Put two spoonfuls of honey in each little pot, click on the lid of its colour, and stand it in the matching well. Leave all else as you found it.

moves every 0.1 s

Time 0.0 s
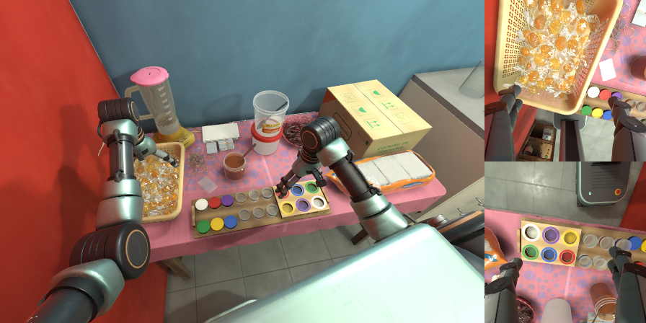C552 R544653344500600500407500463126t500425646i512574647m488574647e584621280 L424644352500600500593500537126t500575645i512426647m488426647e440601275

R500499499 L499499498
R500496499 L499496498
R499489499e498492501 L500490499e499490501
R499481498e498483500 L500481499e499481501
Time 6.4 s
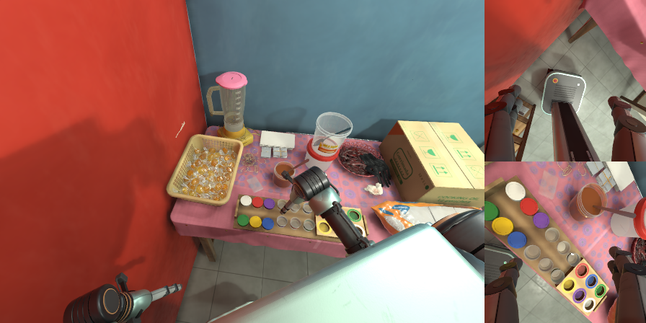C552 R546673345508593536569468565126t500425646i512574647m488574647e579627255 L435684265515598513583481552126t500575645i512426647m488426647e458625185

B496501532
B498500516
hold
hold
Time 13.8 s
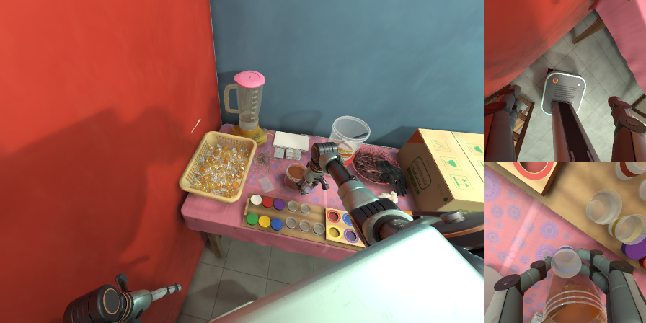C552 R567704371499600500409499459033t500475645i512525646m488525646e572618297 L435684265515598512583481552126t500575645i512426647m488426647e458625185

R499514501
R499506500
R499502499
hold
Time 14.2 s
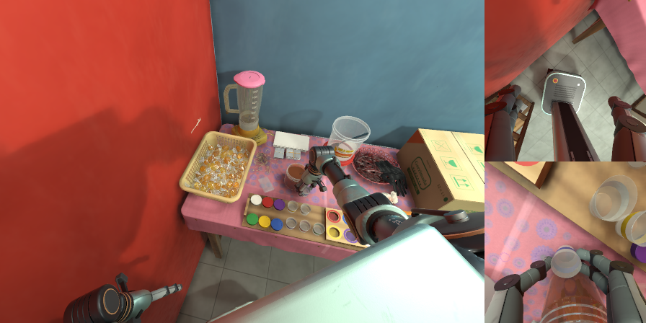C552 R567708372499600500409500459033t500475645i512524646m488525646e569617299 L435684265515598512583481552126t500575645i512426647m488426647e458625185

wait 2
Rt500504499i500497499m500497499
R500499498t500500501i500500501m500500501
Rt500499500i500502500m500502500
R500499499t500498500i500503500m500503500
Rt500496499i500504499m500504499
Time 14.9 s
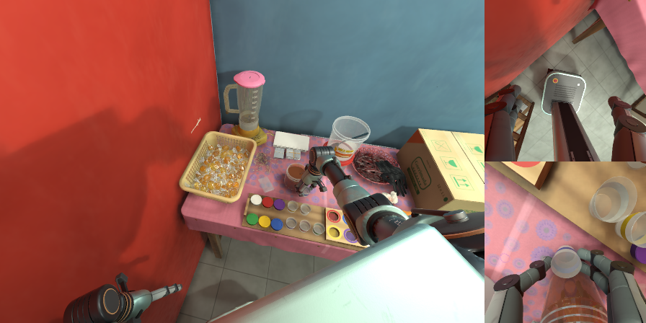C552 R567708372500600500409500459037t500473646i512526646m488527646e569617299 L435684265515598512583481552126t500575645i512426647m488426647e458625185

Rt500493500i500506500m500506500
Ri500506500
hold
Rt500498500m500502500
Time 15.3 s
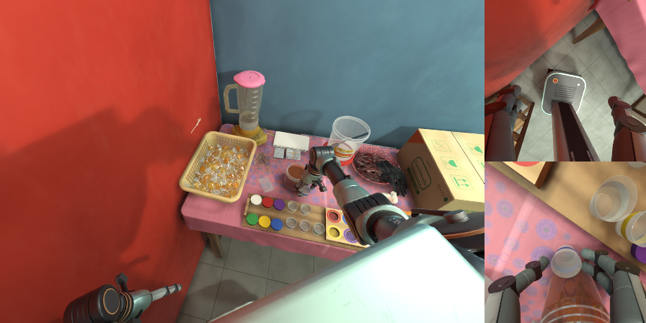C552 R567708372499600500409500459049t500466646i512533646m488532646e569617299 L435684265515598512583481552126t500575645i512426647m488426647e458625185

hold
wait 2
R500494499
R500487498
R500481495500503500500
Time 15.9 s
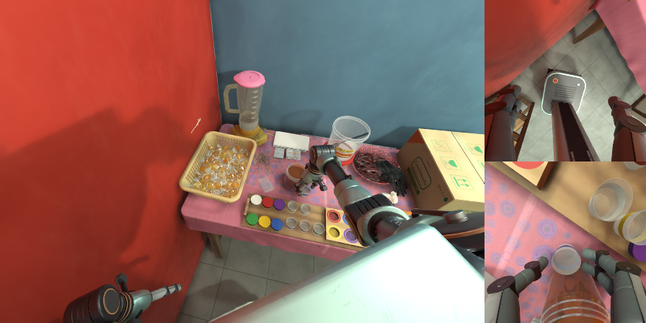C552 R567705372500600500409500459050t500465645i512533646m488533646e571618298 L435684264515598512583481552126t500575645i512426647m488426647e458625184

R499478491500510500500
R497476486500519500500t500499500i500502500m500502500
R495478480500528500500
R495484479500535500500m500501500
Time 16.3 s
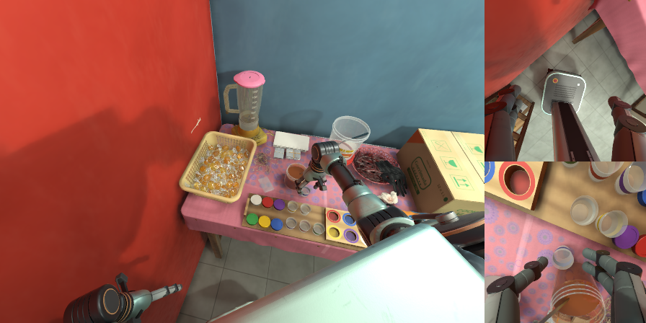C552 R566697367500600501401500483052t500465645i512534646m488534646e578620290 L435684265515598512583481552126t500575645i512426647m488426647e458625185

R496492480499539500500
R496497482499541500500
R496499483500541500500
R497500484500540500500
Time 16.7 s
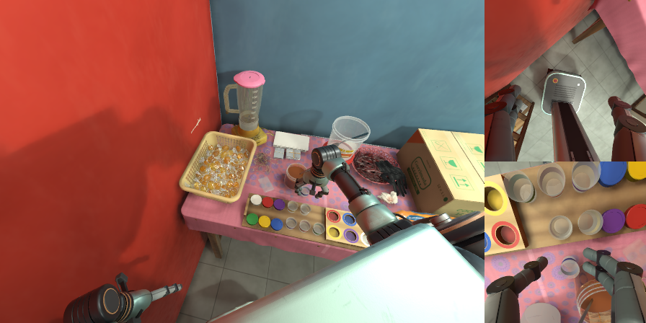C552 R564695360500600500408500540053t500465645i512535646m488534646e581621283 L435684265515598512583481552126t500575645i512426647m488426647e458625185

R497500483500540501500
R497499483500540500500
R497499484500539500500
R497500485500536500500
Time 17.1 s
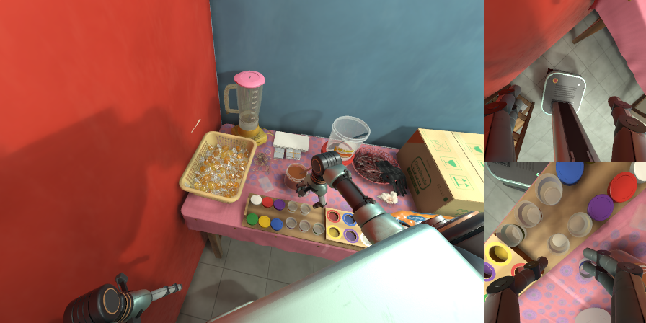C552 R563695353500600500446500584053t500465645i512535646m488534646e584622278 L435684265515598512583481552126t500575645i512426647m488426647e458625185

R497500487500529500500
R498499490500522500500
R499499494500515500500
R499499497500508500500
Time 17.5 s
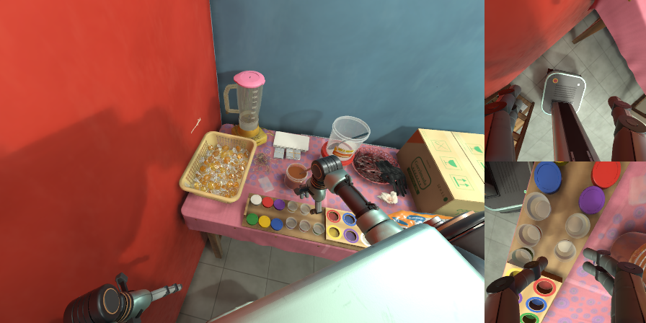C552 R562695349500600500476500597053t500465645i512535646m488534646e586622275 L435684265515598512583481552126t500575645i512426647m488426647e458625185

R499499498500503500500
hold
hold
R500504499
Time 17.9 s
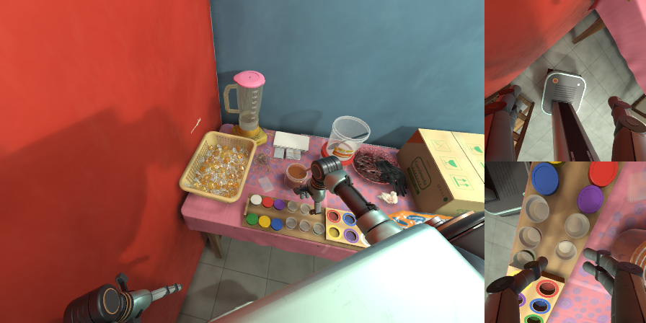C552 R562695349500600500479500598053t500465645i512535646m488534646e586622274 L435684265515598512583481552126t500575645i512426647m488426647e458625185

R500510498
R499517498
R499520499
R499517499
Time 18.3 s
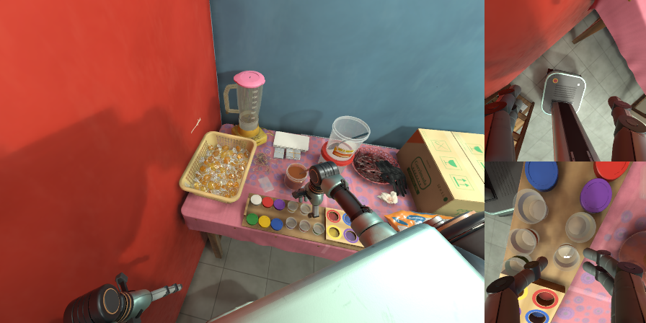C552 R562703349500600500479500598053t500465645i512535646m488534646e582623274 L435684265515598512583481552126t500575645i512426647m488426647e458625185

R499511499t500504500i500496500m500496500
R499506499t500505500m500495500
R500503499t500505500i500496500
Rt500505500i500496500m500495500
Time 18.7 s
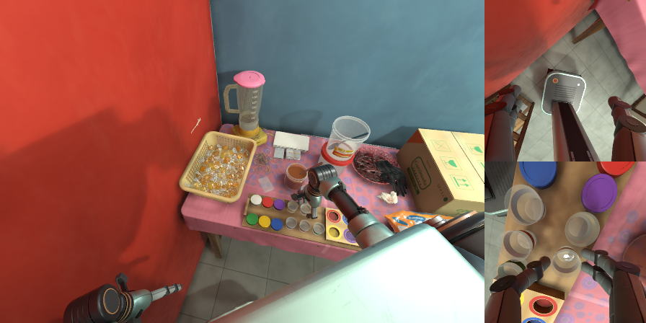C552 R562706349500600500479500598044t500469646i512531646m488530646e580624275 L435684265515598512583481552126t500575645i512426647m488426647e458625185

Rt500505500i500496500m500495500
Rt500505500i500496500
Rt500505500i500496500m500496500
Rt500505500i500496500m500496500
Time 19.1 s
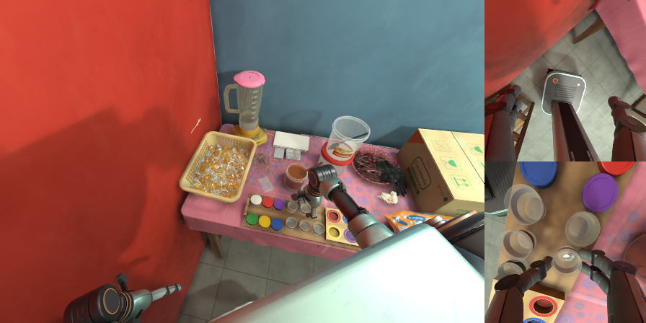C552 R562706349500600500479500598036t500474646i512527646m488527646e580624275 L435684265515598512583481552126t500575645i512426647m488426647e458625185

Rt500499500i500496500m500501500
Rt500502499i500500501m500499500
Rt500506498i500498499m500496499
R500498499t500509498i500497499m500495499
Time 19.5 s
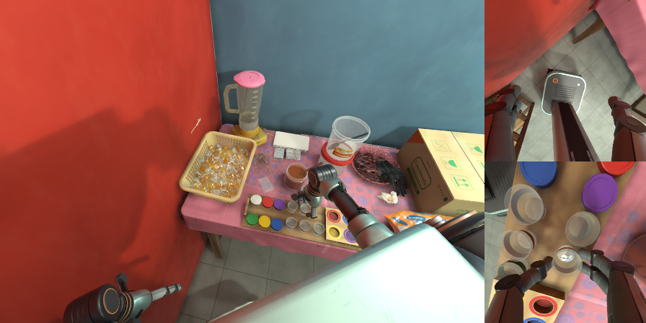C552 R562706349500600500479500598034t500475645i512526646m488526647e580624275 L435684265515598512583481552126t500575645i512426647m488426647e458625185

R500492499i500496499m500495499
R500483499t500506499m500494499
R499470500500498500500i500495499
R497463503500495500500
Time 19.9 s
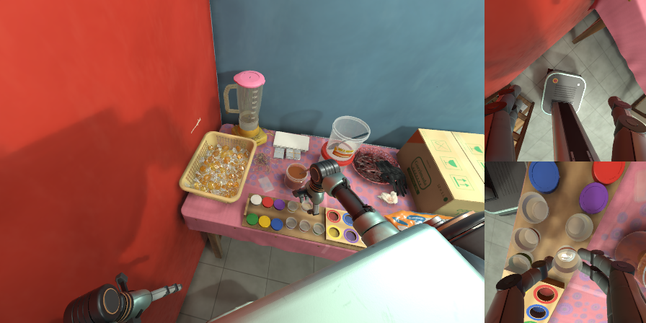C552 R562697349500600500477500597033t500476646i512526646m488526647e584623274 L435684265515598512583481552126t500575645i512426647m488426647e458625185

R492474513500484500500t500507498
R486490523500472500500i500495499
R482501529500465500500m500493499
R481502530500463500500t500508497i500494498m500493498
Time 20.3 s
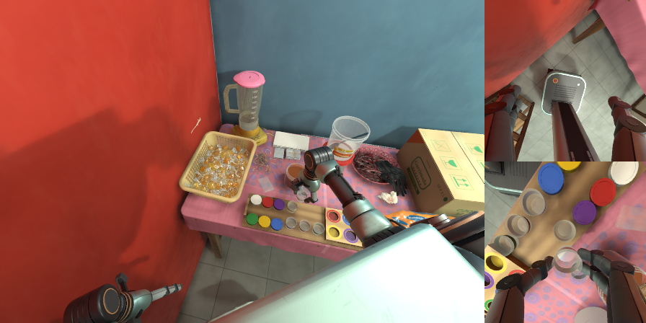C552 R556693359500600500441500581033t500476646i512526646m488526647e578623281 L435684265515598512583481552126t500575645i512426647m488426647e458625185

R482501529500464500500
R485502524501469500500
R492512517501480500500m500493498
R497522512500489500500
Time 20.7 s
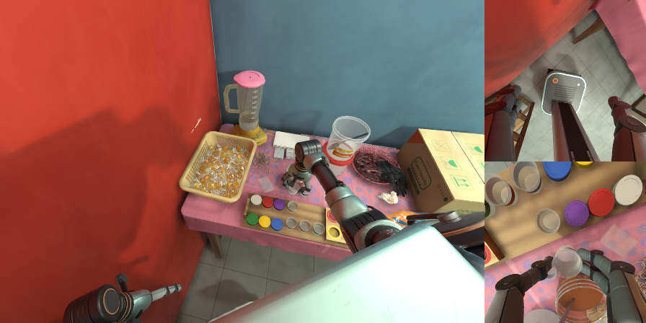C552 R552697368500600500415500553033t500476645i512525646m488526646e568622291 L435684265515598512583481552126t500575645i512426647m488426647e458625185

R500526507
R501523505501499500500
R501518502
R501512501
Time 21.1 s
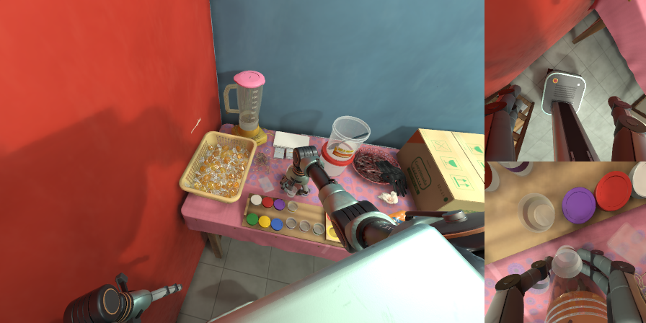C552 R552707370500600500414500551033t500476645i512525646m488526646e563621296 L435684264515598512583481552126t500575645i512426647m488426647e458625184

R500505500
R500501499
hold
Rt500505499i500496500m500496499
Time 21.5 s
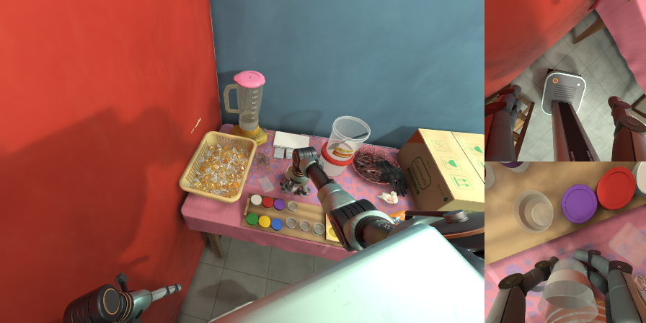C552 R552708371500600500414500551020t500483643i512521645m488520645e562620297 L435684265515598512583481552126t500575645i512426647m488426647e458625185

Rt500504500m500497500
R500500499t500490503i500505502m500506502
R500502499t500487503
R500505499i500506501
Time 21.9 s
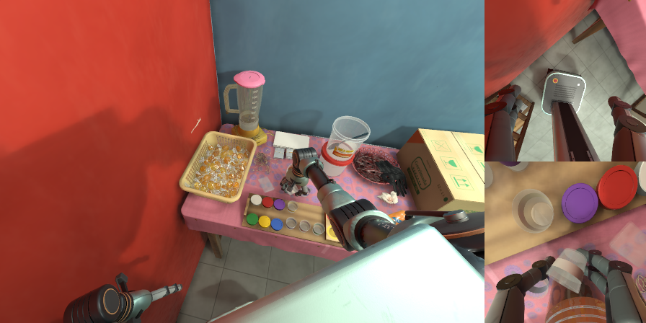C552 R552709370500600500414500551032t500475645i512524646m488524646e562620297 L435684265515598512583481552126t500575645i512426647m488426647e458625185

R500507499t500496500i500502500
R500507499i500501500
R500505499t500501500
R500503499
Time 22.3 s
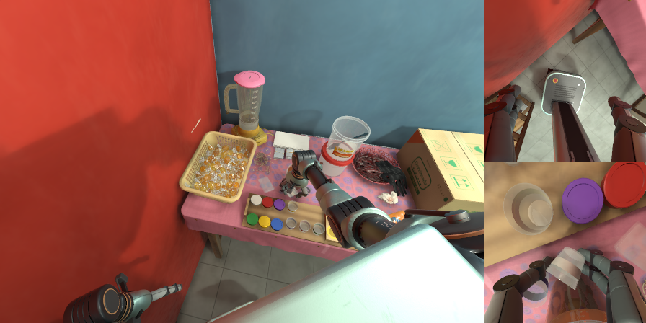C552 R552712370500600500414500551035t500473645i512525646m488525647e561620298 L435684265515598512583481552126t500575645i512426647m488426647e458625184

hold
hold
hold
R499497500t500498500i500502500m500502500
R498494502t500497500i500504500m500504500
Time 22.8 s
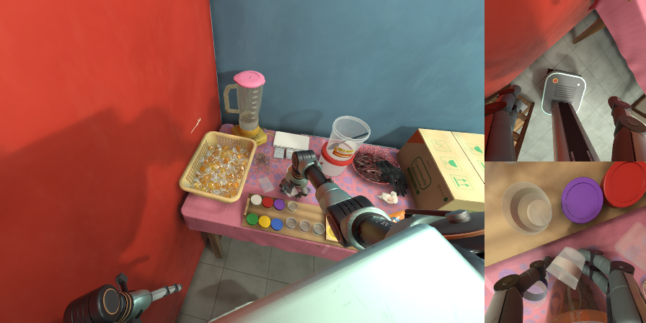C552 R552711371500600500414500551036t500473646i512526646m488526647e560619299 L435684265515598512583481552126t500575645i512426647m488426647e458625185

R498492503i500503500
R499492503t500497500i500503500m500504500
R499492503i500502500
R498492503t500496500i500503500m500503500
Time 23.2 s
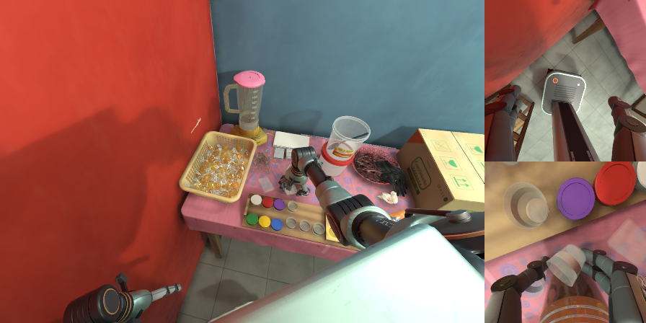C552 R551709372500600500414500551043t500469646i512530647m488530647e560619299 L435684265515598512583481552126t500575645i512426647m488426647e458625185

R498492503t500497500i500503500
R499492503
hold
hold
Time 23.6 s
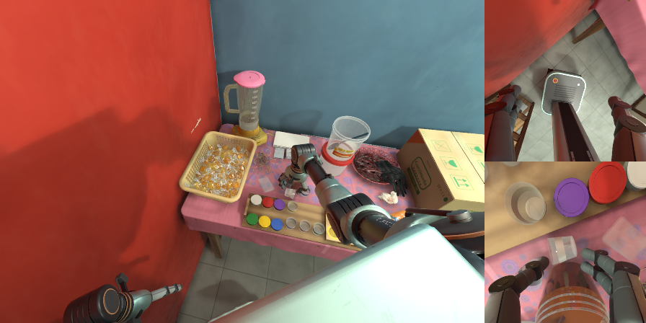C552 R551707374500600500414500551048t500467646i512532647m488532647e560619300 L435684265515598512583481552126t500575645i512426647m488426647e458625184

R499499499
hold
hold
hold
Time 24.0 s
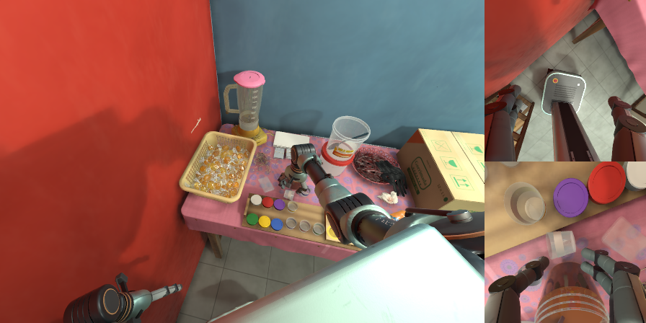C552 R551707374500600500414500551048t500467646i512532647m488532647e560619300 L435684265515598512583481552126t500575645i512426647m488426647e458625185

hold
hold
R500493499t500497500i500503500m500503500
R500487498
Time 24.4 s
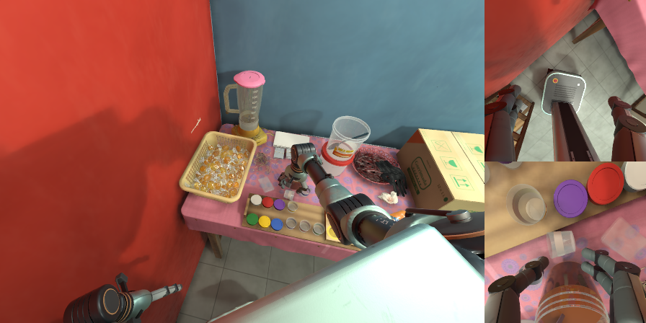C552 R551705374500600500414500551050t500466646i512533646m488533647e560619300 L435684264515598512583481552126t500575645i512426647m488426647e458625184

R501483497502499503500t500498500i500502500
R502483495504499507500
R503488491506498511500
R503494489507497514500
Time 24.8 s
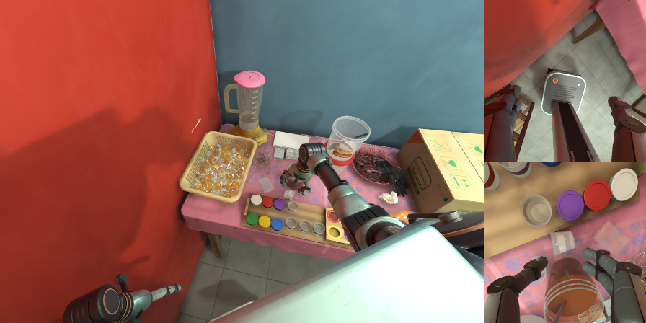C552 R551700372491599505414489549053t500465646i512534646m488534647e569621293 L435684264515598512583481552126t500575645i512426647m488426647e458625184

R502497489507496515500
R502498489508496516500
R502498490508497515500
R502499490508497514500
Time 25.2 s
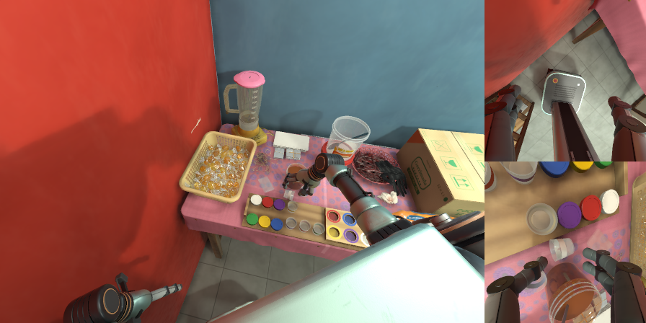C552 R551699368467593516417463542053t500465646i512534646m488534647e581621284 L435684265515598512583481552126t500575645i512426647m488426647e458625185

R499504493506497512500
R496510496504498508500
R492513501
R489512503501500501500
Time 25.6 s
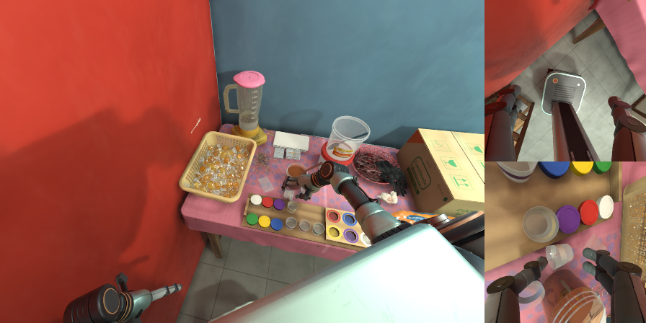C552 R549703367457588520420453537053t500465646i512534646m488534647e582621282 L435684265515598512583481552126t500575645i512426647m488426647e458625185

R487508504
R487505505
R489502505
R490501503
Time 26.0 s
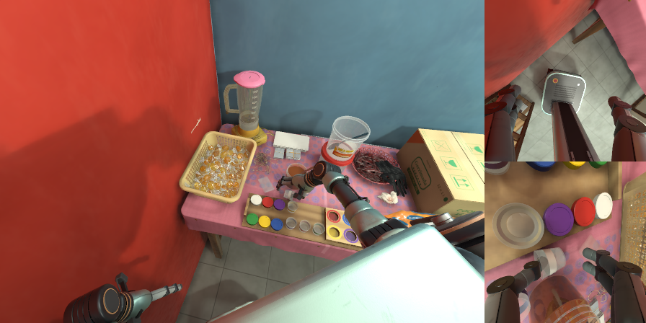C552 R544706369457588520420453537053t500465646i512534646m488534647e577622285 L435684265515598512583481552126t500575645i512426647m488426647e458625185

R494501501
hold
hold
hold
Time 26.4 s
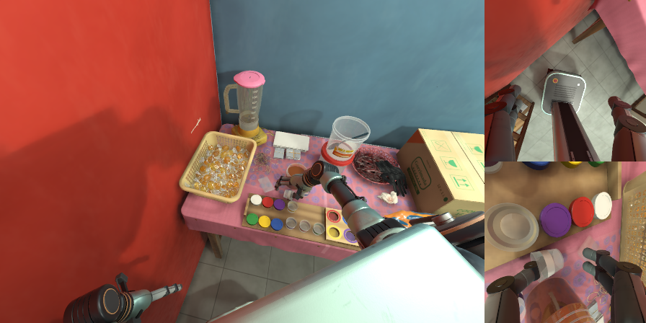C552 R543706370457588520420453537053t500465646i512534646m488534647e576622286 L435684265515598512583481552126t500575645i512426647m488426647e458625185

R500495499
R500491499
R500490499
R499491499
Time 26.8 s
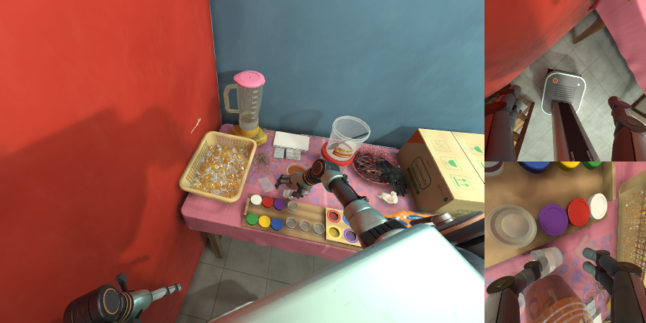C552 R543703370457588520420453537053t500465646i512534646m488534647e577622285 L435684265515598512583481552126t500575645i512426647m488426647e458625185

R497492500
R495492501
R493493502
R493494502
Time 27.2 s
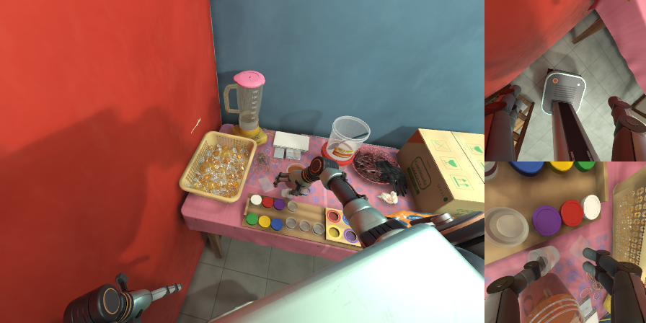C552 R541701371457588520420453537053t500465646i512534646m488534647e577622285 L435684265515598512583481552126t500575645i512426647m488426647e458625185

R493495502
R492496502
R492497503
R492498503
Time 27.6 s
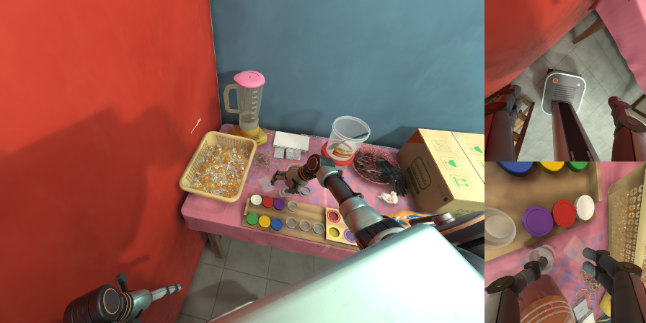C552 R538700372457588520420453537053t500465646i512534646m488534647e575623286 L435684265515598512583481552126t500575645i512426647m488426647e458625185

R491498503
R491498503
R493497503
R494495502
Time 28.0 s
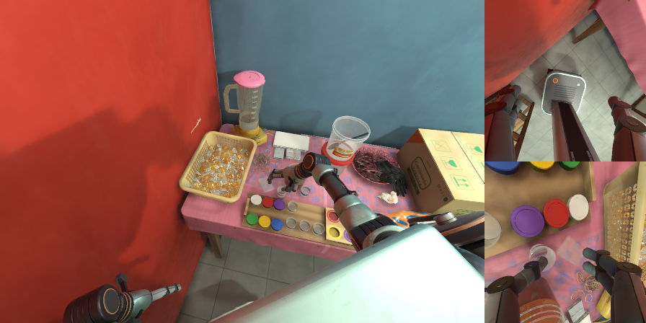C552 R535699374457588520420453537053t500465646i512534646m488534647e572623287 L435684265515598512583481552126t500575645i512426647m488426647e458625185

R494493501
R495491501
R496489500
R498489500
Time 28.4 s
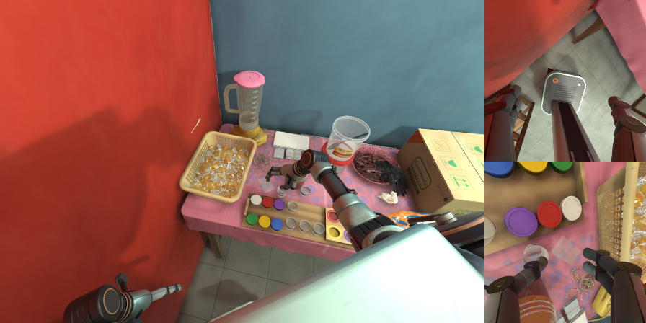C552 R533696374457588520420453537053t500465646i512534646m488534647e572623287 L435684265515598512583481552126t500575645i512426647m488426647e458625185

R500493499
R500496499
hold
hold
R501499499499501498500
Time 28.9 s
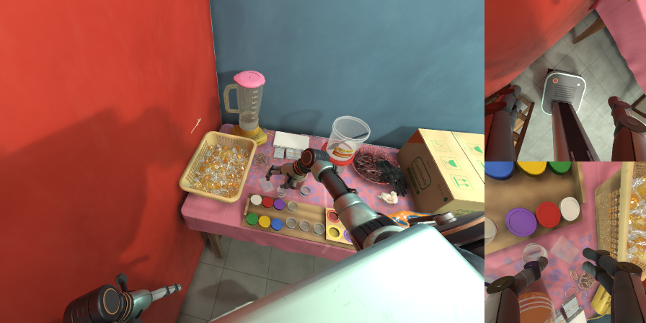C552 R533695375457588520420453537053t500465646i512534646m488534647e572623287 L435684265515598512583481552126t500575645i512426647m488426647e458625185

R503500498497501495500
R504501496495502491500
R507503495493503486500
R508503495492504484500
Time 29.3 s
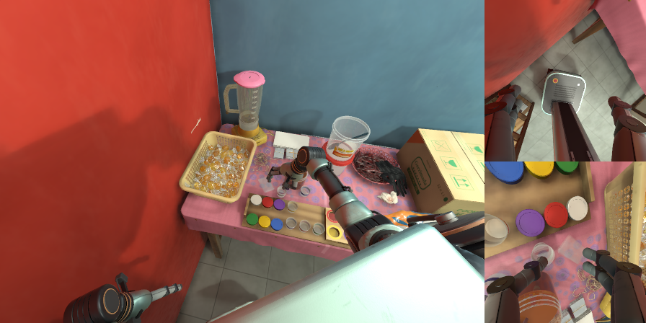C552 R535696373469594515416466543053t500465646i512534646m488534647e569623289 L435684265515598512583481552126t500575645i512426647m488426647e458625185

R509503495491504483500
R509503495491504483500
R508503495492503484500
R506502496494502488500
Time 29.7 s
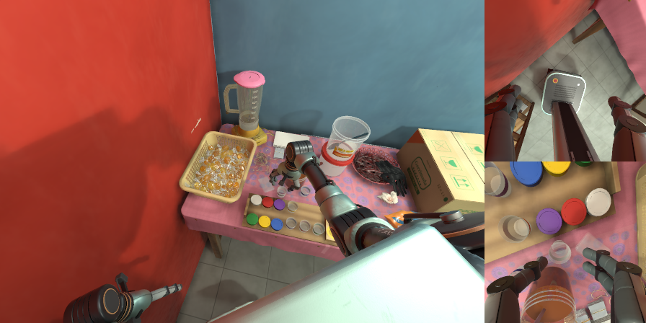C552 R539697372490599505414489549053t500465646i512534646m488534647e561622293 L435684265515598512583481552126t500575645i512426647m488426647e458625185

R503500497496501493500
R502499498498501496500
hold
hold
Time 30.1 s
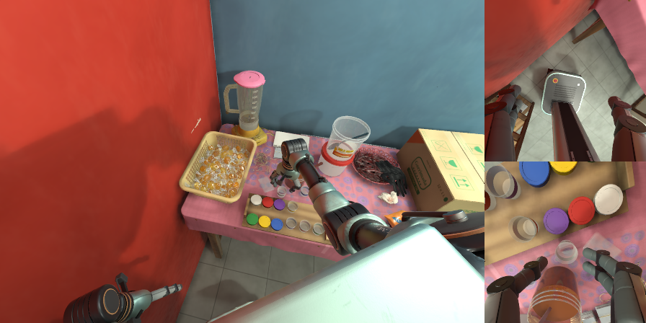C552 R541698371500600500414500551053t500465646i512534646m488534647e558622295 L435684265515598512583481552126t500575645i512426647m488426647e458625185

hold
R500504499
R500509499
R501515499
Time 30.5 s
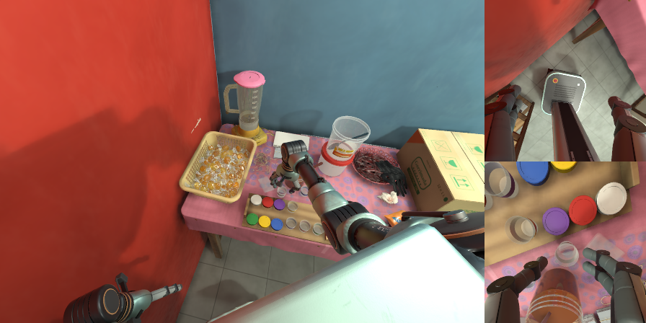C552 R541701371500600500414500551053t500465646i512534646m488534647e558622296 L435684265515598512583481552126t500575645i512426647m488426647e458625185

R501518499
R500516499
R500510499t500504500i500496500m500496500
R500505499t500505500i500495500m500495500
